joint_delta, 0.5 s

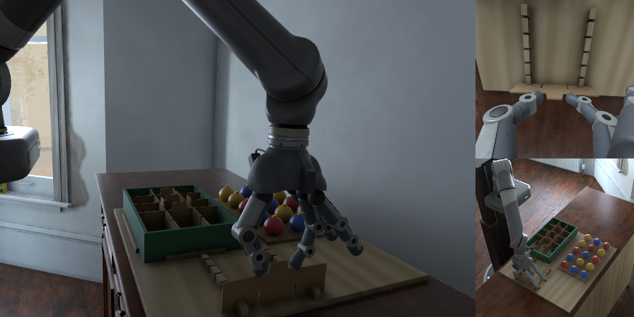R joints 40 43 1 89 -16 56 -54, 535 -386 1036, 0 0 -100, 100 1 0, 42, tips 0 -34 176, 30 125 157, 0 31 178, -30 124 157. Torso joints 904. Base. Camera 261 -821 1277, 40 90 -17, 91 -40 5

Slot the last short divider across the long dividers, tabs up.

R500499500501500499500488t500506500i500500500m500492500r500500500 B500500500
